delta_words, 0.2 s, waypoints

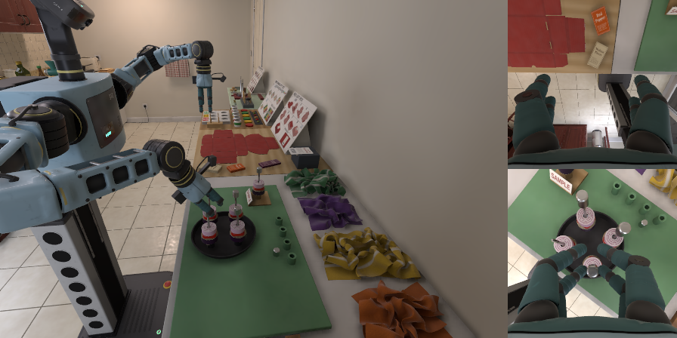R -109 420 549, 36 86 35, 71 0 -71, 13, tips 19 -15 131, 19 15 131, -19 16 132, -19 -16 131. L -204 274 1073, 0 100 0, 14 0 -99, 112, tips 19 66 131, 19 -66 131, -19 -66 131, -19 66 131. Base. Camera 1444, 1 48 88, 100 -2 0

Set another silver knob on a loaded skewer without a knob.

R down 1 open 1t500500500i500500500m500492498r500508498 L right 0 B500500500
